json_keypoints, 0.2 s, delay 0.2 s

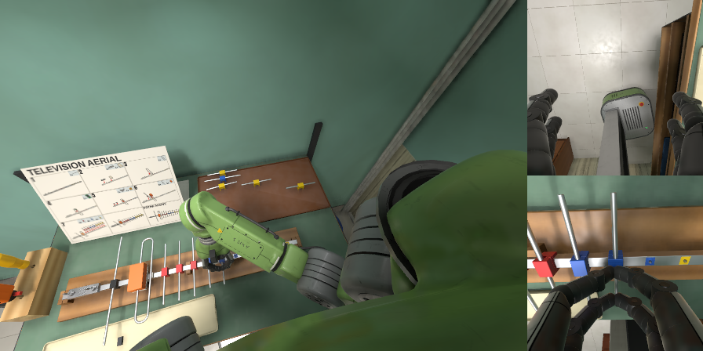R 285 31 78, -23 6 -97, -21 -98 -1, 0, tips 19 -6 146, 18 4 146, -18 4 146, -18 -6 146. L 19 541 134, 0 0 -100, 96 -28 0, 126, tips 18 74 147, 18 -74 147, -18 -74 147, -18 74 147. Base. Head -25 55. Camera 96 -29 761, 52 -24 -82, -42 -91 0
{"right": {"points": [312.2, 23.6, 194.8, 287.3, 40.5, 78.2, 283.0, 20.9, 78.0], "thumb": [18.7, -5.7, 145.8], "index": [18.4, 4.3, 145.8], "middle": [-18.4, 4.2, 146.4], "ring": [-18.4, -5.9, 146.3]}, "left": {"points": [19.1, 540.7, 254.3, 89.1, 520.5, 134.2, -51.1, 561.6, 134.4], "thumb": [18.4, 74.0, 146.6], "index": [18.4, -74.1, 146.5], "middle": [-18.4, -74.1, 146.5], "ring": [-18.4, 74.1, 146.5]}, "base": [0.0, 0.0, 0.000], "head": [-0.436, 0.961]}

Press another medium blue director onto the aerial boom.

{"right": {"points": [334.8, 1.1, 204.8, 313.3, 16.5, 87.3, 306.3, -2.2, 87.8], "thumb": [18.8, -3.9, 142.9], "index": [18.4, -0.8, 141.8], "middle": [-18.4, -0.8, 141.4], "ring": [-18.4, 0.2, 141.3]}, "left": {"points": [19.2, 541.0, 254.1, 89.2, 520.8, 134.1, -51.0, 561.9, 134.2]}, "base": [0.0, -0.1, 0.000]}
